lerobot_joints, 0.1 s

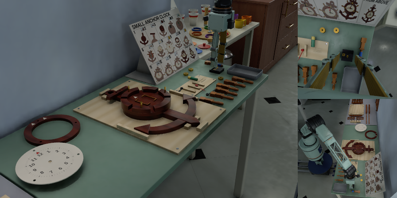R joints 40 47 87 0 46 139, 702 -561 52, 0 0 -100, 2 -100 0, 68. Torso joints 38. Base. Camera 34 898 657, 53 -71 -46, -80 -60 -1
{"j1.pos": 39.9, "j2.pos": 47.1, "j3.pos": 87.1, "j4.pos": 0.3, "j5.pos": 45.7, "j6.pos": 138.5, "grip.pos": 38, "t1.pos": 38.5, "forward.pos": 0.0, "left.pos": 0.0, "turn_left.pos": 0.0}

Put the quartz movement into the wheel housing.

{"j1.pos": 39.9, "j2.pos": 47.7, "j3.pos": 87.4, "j4.pos": 0.3, "j5.pos": 44.8, "j6.pos": 138.5, "grip.pos": 38, "t1.pos": 38.4, "forward.pos": 0.0, "left.pos": 0.0, "turn_left.pos": 0.0}
